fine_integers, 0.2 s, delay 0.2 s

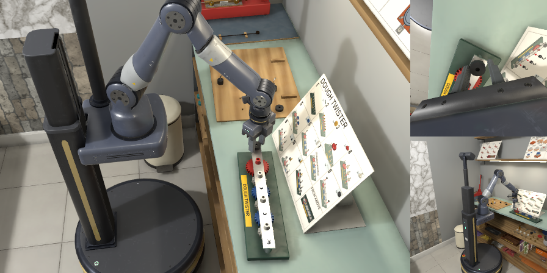R 468 -171 79, -1 1 -100, 80 61 0, 39. Base. Camera 192 -1176 1162, 7 70 -71, 99 -12 -2
46809,-17056,7943,-13884,-28011,-129,3893,0,0,0

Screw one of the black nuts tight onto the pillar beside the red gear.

46717,-17042,7970,-13906,-28091,-100,2581,3,8,1
